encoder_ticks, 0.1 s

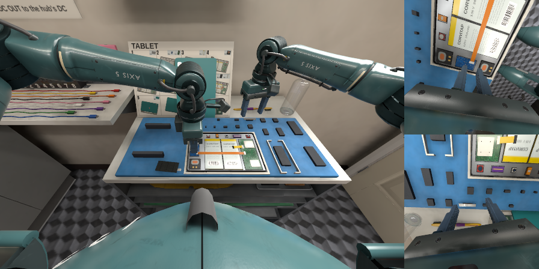R joints 95 35 -89 80 -87 95 30, 539 -194 76, -1 0 -100, -26 97 0, 62. L joints 110 20 -105 108 -75 77 -3, 381 25 60, 0 0 -100, -100 -5 0, 22. Torso joints 260. Base. Head 0 46. Camera 110 0 390, 70 0 -72, 0 -100 0
3126,2446,1041,2956,1061,3131,2390,62,3297,2271,852,3280,1198,2922,2017,22,260,0,0,2048,2048,2569

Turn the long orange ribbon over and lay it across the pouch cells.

3114,2428,1033,2889,1045,3113,2482,62,3285,2264,849,3273,1187,2917,1983,22,260,0,0,2048,2048,2568
